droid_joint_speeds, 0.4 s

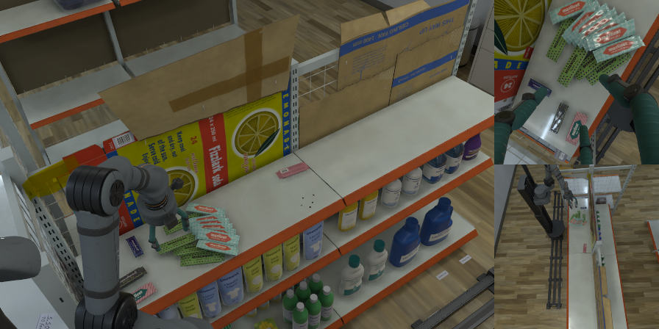R joints -35 80 18 121 7 34 135, 475 -136 177, 24 -5 -97, -36 -93 -4, 99. Torso joints 868. Base. Camera -405 23 1227, 65 -33 -69, -52 -85 -7

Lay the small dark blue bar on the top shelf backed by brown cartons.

[-1.36, 1.19, 0.65, -0.21, 2.21, -0.46, -1.54, 0.53, 0.004, 0.000, 0.000, 0.000]
